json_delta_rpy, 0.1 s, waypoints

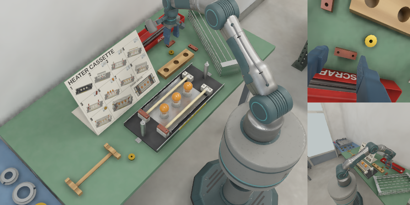R 706 -139 47, 1 11 -99, -1 99 11, 64. Base. Camera -171 858 1347, 41 -41 -82, -72 -69 -2

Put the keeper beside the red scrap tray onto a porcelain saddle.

{"arm": {"position": {"x": 0.1, "y": 2.8, "z": 0.0}, "rotation": {"roll": 0.2, "pitch": -0.1, "yaw": 0.1}}, "base": {"forward": 0.3, "left": 0.0, "turn_left": 0.0}}
